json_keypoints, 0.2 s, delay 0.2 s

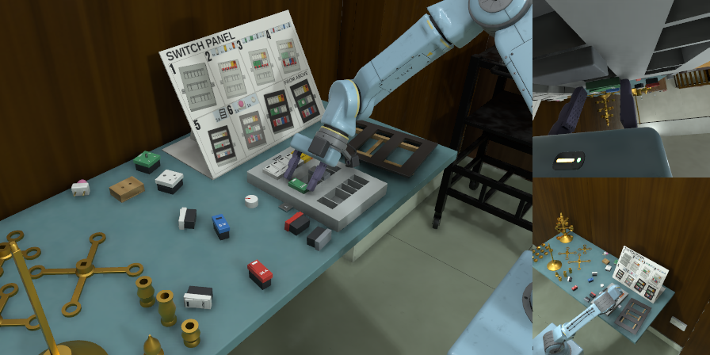R 575 64 868, 0 64 -77, -100 0 0, 52. Camera 52 750 1475, 57 -60 -57, -73 -69 0
{"arm": {"points": [575.2, -12.8, 959.7, 610.8, 64.2, 867.5, 538.7, 64.1, 867.8]}}

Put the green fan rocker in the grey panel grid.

{"arm": {"points": [575.9, -12.6, 969.0, 611.0, 64.4, 876.5, 538.5, 64.0, 877.1]}}
